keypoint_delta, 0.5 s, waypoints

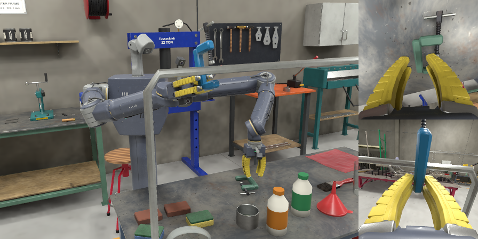R 68 126 872, 47 -28 -84, -87 1 -49, 19. L 340 648 1371, 0 100 0, -99 0 -11, 38. Camera 704, -1 26 97, 100 3 0

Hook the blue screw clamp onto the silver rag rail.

R517489467488504493518503509 L500524500505501500496501499
